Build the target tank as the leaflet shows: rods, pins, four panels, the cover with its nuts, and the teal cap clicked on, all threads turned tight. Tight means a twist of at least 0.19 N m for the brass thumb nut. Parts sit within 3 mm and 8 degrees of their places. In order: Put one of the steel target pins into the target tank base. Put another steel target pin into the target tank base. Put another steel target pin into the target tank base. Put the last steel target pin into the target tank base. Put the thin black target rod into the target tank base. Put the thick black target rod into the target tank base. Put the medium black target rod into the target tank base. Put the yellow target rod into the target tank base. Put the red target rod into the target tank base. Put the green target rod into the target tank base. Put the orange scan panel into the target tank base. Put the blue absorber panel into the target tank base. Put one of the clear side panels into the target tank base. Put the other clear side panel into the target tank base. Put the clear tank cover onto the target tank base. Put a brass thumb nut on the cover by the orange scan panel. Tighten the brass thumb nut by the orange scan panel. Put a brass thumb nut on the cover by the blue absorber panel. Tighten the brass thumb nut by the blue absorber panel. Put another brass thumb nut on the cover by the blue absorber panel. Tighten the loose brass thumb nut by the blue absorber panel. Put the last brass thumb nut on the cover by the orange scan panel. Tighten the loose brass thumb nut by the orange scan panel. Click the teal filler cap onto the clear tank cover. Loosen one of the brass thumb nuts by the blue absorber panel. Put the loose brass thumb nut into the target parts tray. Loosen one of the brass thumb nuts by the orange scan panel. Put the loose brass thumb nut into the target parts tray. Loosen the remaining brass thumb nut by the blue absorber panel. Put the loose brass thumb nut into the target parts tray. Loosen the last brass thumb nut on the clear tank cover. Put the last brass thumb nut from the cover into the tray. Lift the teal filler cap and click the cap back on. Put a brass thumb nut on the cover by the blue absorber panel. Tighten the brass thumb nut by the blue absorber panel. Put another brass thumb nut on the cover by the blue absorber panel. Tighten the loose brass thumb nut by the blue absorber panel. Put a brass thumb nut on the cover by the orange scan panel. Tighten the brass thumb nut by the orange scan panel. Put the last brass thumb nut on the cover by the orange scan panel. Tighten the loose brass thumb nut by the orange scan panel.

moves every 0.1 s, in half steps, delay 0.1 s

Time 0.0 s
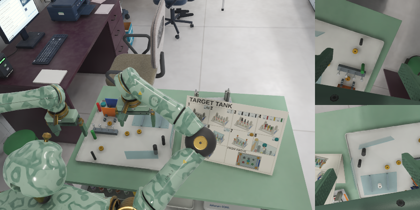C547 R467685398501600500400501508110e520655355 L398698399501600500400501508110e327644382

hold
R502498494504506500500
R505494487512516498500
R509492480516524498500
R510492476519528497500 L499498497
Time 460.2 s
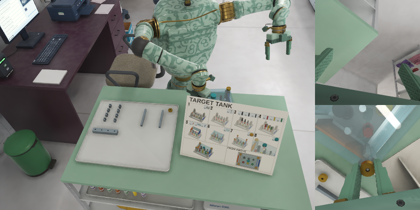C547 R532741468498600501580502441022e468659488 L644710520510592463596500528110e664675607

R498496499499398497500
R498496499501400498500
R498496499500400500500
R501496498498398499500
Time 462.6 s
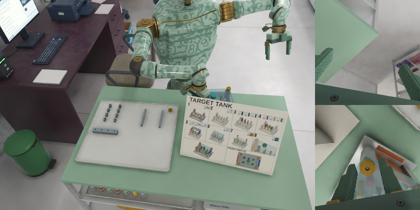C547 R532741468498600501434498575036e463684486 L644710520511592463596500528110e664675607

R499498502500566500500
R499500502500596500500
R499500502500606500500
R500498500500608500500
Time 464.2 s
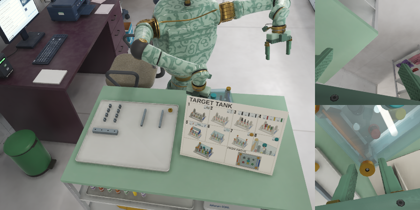C547 R532741468498600500585502448036e468661488 L644710520511592462596500528110e664675607

R499500502500546500500
R500498500500528500500
hold
hold
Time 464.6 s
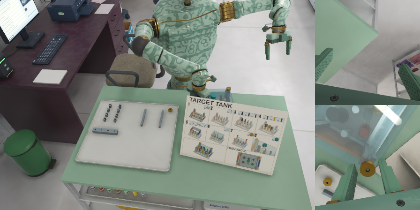C547 R532741468498600500566501425036e469658489 L644710520511592463596500528110e664675607

hold
R499500502500500500464
hold
hold
hold
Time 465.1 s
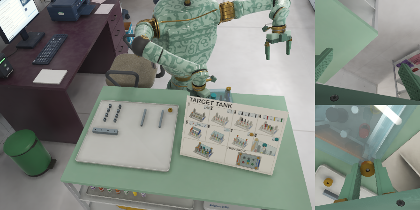C547 R532741468498600500566501424022e469658489 L644710520511592463596500528110e664675607

R497498501500476500500
R498498499500436500500
R496496498500410500500
R498496499501402498500
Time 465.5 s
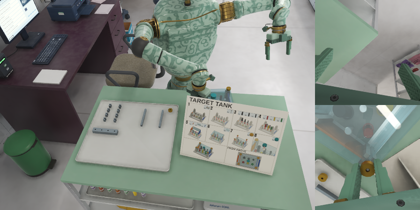C547 R532741468498600500581502441022e468660488 L644710520510592463596500528110e664675607

R498496499499398497500
R499496497498400499500
R499496497498398499500
R499496497498398499500
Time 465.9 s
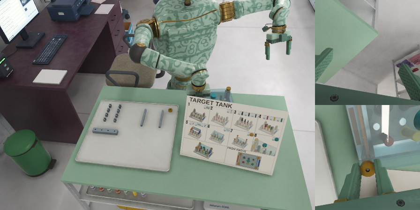C547 R532741468498600501599502511022e465667487 L644710520510592463596500528110e664675607

R501496498499400497500
R501496498499400497500
R501496498499400497500
R501496498499398497500
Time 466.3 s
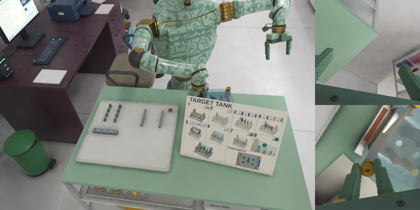C547 R532741468498600501565501576022e464673486 L644710520511592462596500528110e664675607

R502496501499398497500
R502496501498400499500
R502496501498406499500
R502496501499412497500
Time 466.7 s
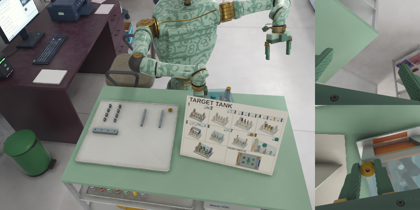C547 R532741468498600501494499600022e463679486 L644710520511592463596500528110e664675607

R502496501501422498500
R501498503500438500500
R501498503498458499500
hold
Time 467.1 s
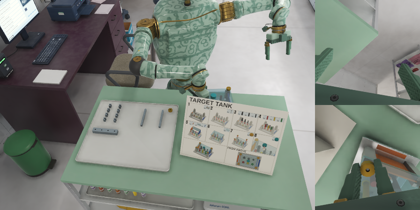C547 R532741468498600501441498581022e463684486 L644710520511592463596500528110e664675607

R501498503500496500500
hold
hold
R501498503500500500514
hold
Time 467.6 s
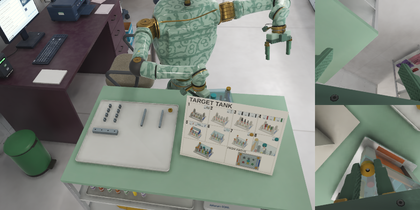C547 R532741468498600500434499575022e463684486 L644710520511592463596500528110e664675607

hold
hold
R499500502500524500500
R499498502500566500500
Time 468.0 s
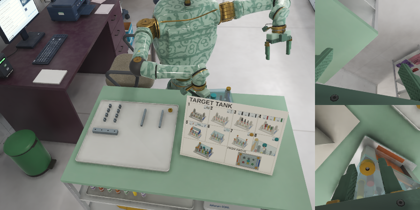C547 R532741468498600500434499575036e463684486 L644710520511592463596500528110e664675607

R500498500500596500500
R500498500500604500500
R499498502500606500500
R499498502502608501500
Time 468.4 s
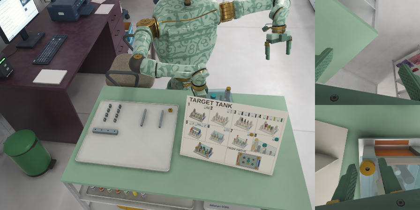C547 R532741468498600500490500599036e463679486 L644710520511592463596500528110e664675607

R499500502502608501500
R500500500500604500500
R500498500500606500500
R499498502500606500500
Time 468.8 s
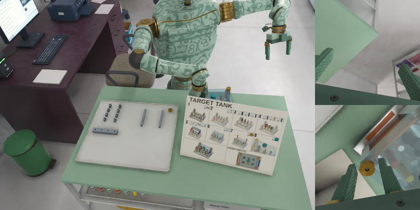C547 R532741468498600500565501576036e464673486 L644710520511592463596500528110e664675607

R499498502500606500500e508460506
R501498503500606500500
R502498501500604500500
R500500500500600500500
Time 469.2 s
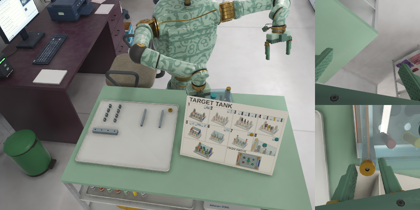C547 R532741468498600500600502506036e466665487 L644710520511592463596500528110e664675607

R499500502500592500500
R499498502500578500500
R500498500500564500500
R500498500500546500500
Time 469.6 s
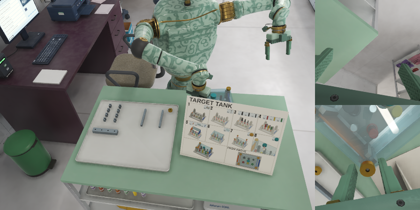C547 R532741468498600500581501442036e468659488 L644710520511592463596500528110e664675607

R499498502500528500500
hold
hold
R500500500
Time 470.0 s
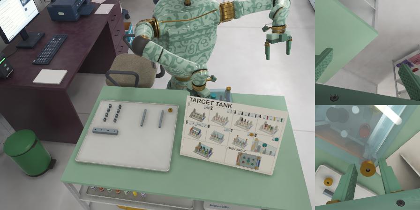C547 R532741468498600500566501425036e469657489 L644710520511592463596500528110e664675607

R500500500500500500464
hold
hold
hold
R498498499500478500500
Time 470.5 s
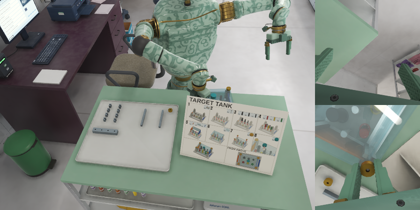C547 R532741468498600500566501425022e469657489 L644710520511592463596500528110e664675607

R498498499501438498500
R496498498501408498500
R496498498498400499500
R499496497498400499500
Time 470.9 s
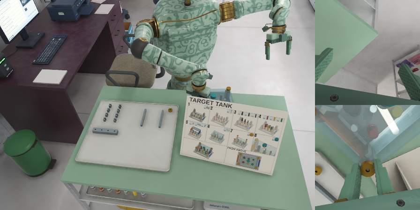C547 R532741468498600501590502456022e467661488 L644710520510592463596500528110e664675607

R499496497498398499500
R499496497499398497500
R499496497499400497500
R501496498498398499500
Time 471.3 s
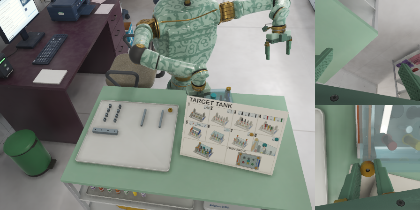C547 R532741468498600501596501530022e465668487 L644710520510592462596500528110e664675607

R501498498498398499500
R501498498499400497500
R501498498499398497500
R503498499499400497500
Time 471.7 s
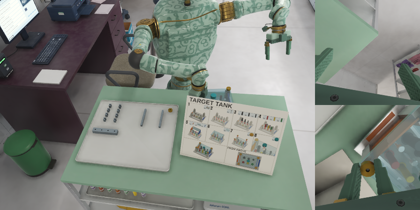C547 R532741468498600501549500587022e463674486 L644710520511592462596500528110e664675607

R502496501498400499500
R502496501498404499500
R502498501501412498500
R504498502501424498500
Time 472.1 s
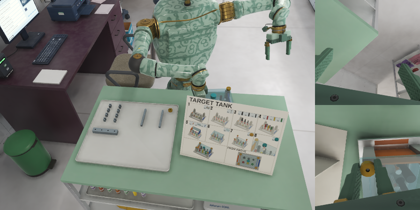C547 R532741468498600500477499597022e463680486 L644710520510592463596500528110e664675607

R503498503499438497500
R503498503499458497500
R501498503500480500500
hold
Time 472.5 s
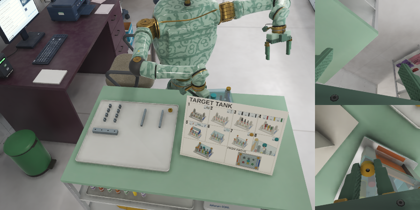C547 R532741468498600500436499577022e462684486 L644710520511592463596500528110e664675607

hold
hold
R501498503500500500514
hold
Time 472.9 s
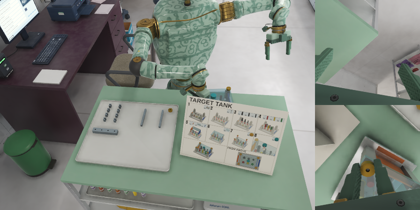C547 R532741468498600500434499575024e462684486 L644710520511592463596500528110e664675607

R501498503
hold
R499500502500524500500
R499500502500566500500
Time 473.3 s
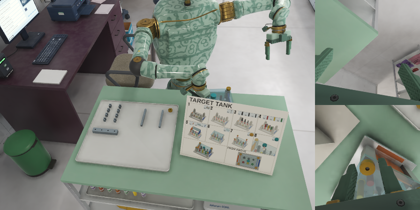C547 R532741468498600500436499576036e463684486 L644710520511592463596500528110e664675607

R500498500500596500500
R500498500500606500500
R500498500500608500500
R499498502502606501500
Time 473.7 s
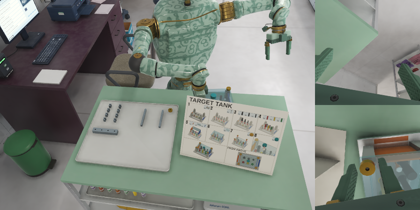C547 R532741468499600500500500600036e463679486 L644710520511592463596500528110e664675607

R499498502502606501500
R500498500500606500500
R500498500500606500500
R499500502500604500500
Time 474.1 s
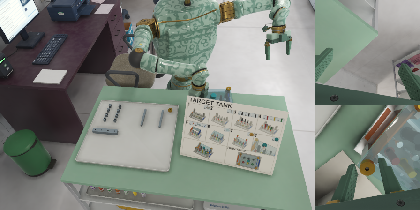C547 R532741468498600500572501570036e464672486 L644710520511592463596500528110e664675607

R499500502500606500500
R501498503500608500500
R501498503500604500500
R499498502500602500500
